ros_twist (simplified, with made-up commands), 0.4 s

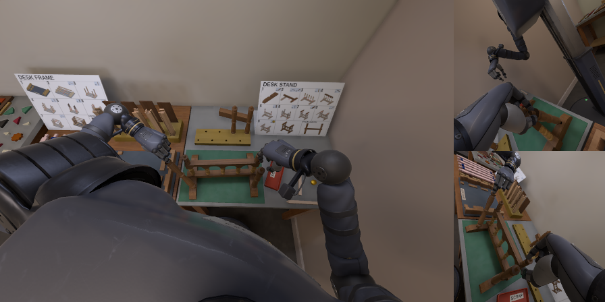R 361 16 294, 4 9 -100, 40 91 9, 10, tips 15 29 124, 15 65 126, 6 44 74, -10 40 66, -21 39 59. L 237 358 231, -4 -40 -91, 7 91 -40, 2, tips 15 -33 124, 16 -56 126, 7 -45 63, -10 -43 56, -22 -42 51. Base. Head 27 62. Camera 107 30 801, 42 22 -88, 46 -89 0

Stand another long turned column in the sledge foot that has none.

right_twist: {linear: {x: 0.000, y: 0.000, z: 0.000}, angular: {x: 0.00, y: 0.00, z: 0.00}}
right_gripper: {position: 0.010}
right_thumb: {thumb_x: 0.000, thumb_y: 0.000, thumb_z: 0.000}
right_index: {index_x: 0.000, index_y: 0.000, index_z: 0.000}
right_middle: {middle_x: 0.000, middle_y: 0.000, middle_z: 0.000}
right_ring: {ring_x: 0.000, ring_y: 0.000, ring_z: 0.000}
right_little: {little_x: 0.000, little_y: 0.000, little_z: 0.000}
left_twist: {linear: {x: -0.004, y: -0.017, z: 0.014}, angular: {x: 0.00, y: 0.00, z: 0.00}}
left_gripper: {position: 0.000}
left_thumb: {thumb_x: 0.000, thumb_y: 0.000, thumb_z: 0.000}
left_index: {index_x: 0.000, index_y: 0.000, index_z: 0.000}
left_middle: {middle_x: 0.000, middle_y: 0.000, middle_z: 0.000}
left_ring: {ring_x: 0.000, ring_y: 0.000, ring_z: 0.000}
left_little: {little_x: 0.000, little_y: 0.000, little_z: 0.000}
cmd_vel: {linear: {x: 0.000, y: 0.000}, angular: {z: 0.000}}
head: {pan: 0.00, tilt: 0.00}
